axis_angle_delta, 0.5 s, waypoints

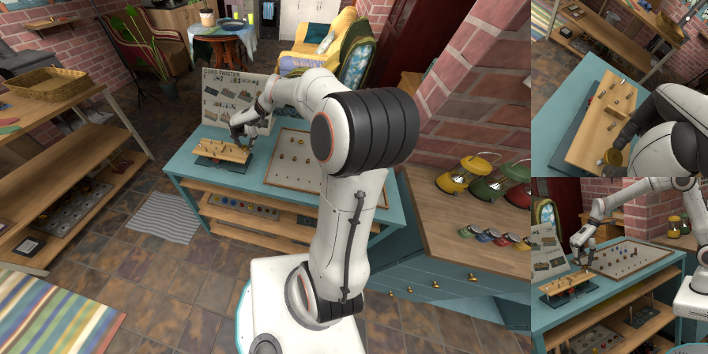R 626 182 117, 1 1 -100, 46 89 1, 12, tips 22 43 177, 22 90 178, 10 64 89, -14 61 79, -31 59 72. Base. Head -6 51. Camera 17 149 645, 62 -6 -78, -10 -100 0

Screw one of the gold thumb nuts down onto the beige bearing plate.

position: -0.7 0.1 -0.5; gripper: 0.0; thumb: 0.0 0.8 -0.2; index: 0.1 -0.8 -0.2; middle: 0.0 0.0 0.0; ring: 0.0 0.0 0.0; little: 0.1 0.0 0.0
head: -0.1 0.0
